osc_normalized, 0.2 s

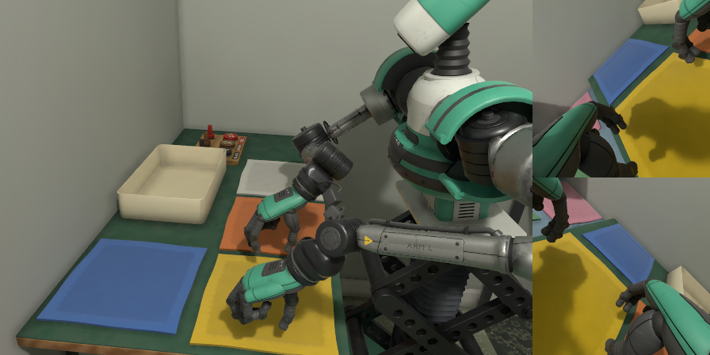R 392 126 57, 2 -1 -100, 99 10 2, 49, tips 15 15 124, 24 79 125, 6 79 125, -10 40 66, -22 39 60. L 404 324 55, 1 1 -100, -97 23 -1, 50, tips 15 -14 125, 24 -79 125, 7 -79 125, -10 -40 66, -21 -39 59. Base. Camera 409 823 557, 0 -90 -44, -100 -3 4

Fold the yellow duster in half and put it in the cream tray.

[-0.006, -0.001, -0.031, 0.000, 0.000, 0.000, -0.03, 0.000, 0.000, 0.000, 0.000, 0.000, 0.000, 0.000, 0.000, 0.000, 0.000, 0.000, 0.000, 0.000, 0.000, 0.000, -0.004, -0.006, -0.021, 0.000, 0.000, 0.000, -0.03, 0.000, 0.000, 0.000, 0.000, 0.000, 0.000, 0.000, 0.000, 0.000, 0.000, 0.000, 0.000, 0.000, 0.000, 0.000, 0.000, 0.000, 0.000]
